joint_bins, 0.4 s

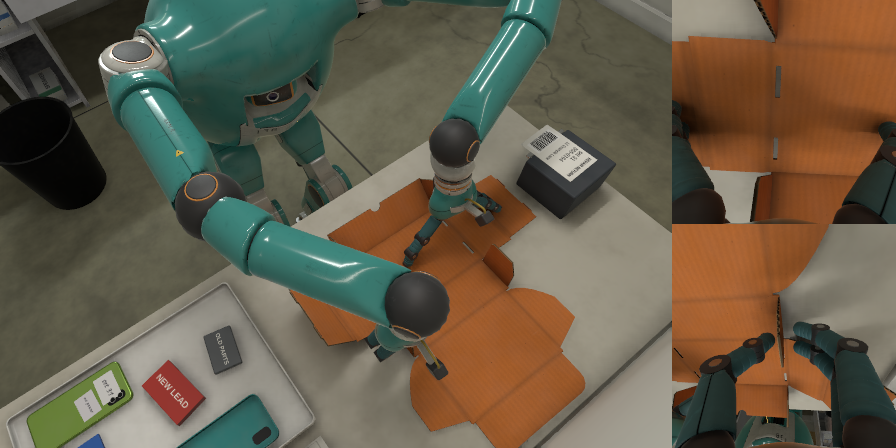R joints 124 34 -75 39 -80 98 -57, 658 -88 53, -15 9 -99, 0 -100 -9, 19, tips 0 -19 145, 12 18 147, -12 18 146. L joints 133 59 -101 105 -90 68 -14, 551 117 -2, 19 2 -98, 3 -100 -2, 126, tips 0 102 125, 12 -103 128, -12 -103 128. Torso joints 296. Base. Camera 820 -270 794, -45 24 -86, 55 84 -5

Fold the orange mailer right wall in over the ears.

128 128 128 128 128 128 128 19 128 132 128 128 123 128 128 125 128 128 128 128 128 128 128 128 255 128 128 128 128 128 128 128 128 128 128 128 128 128
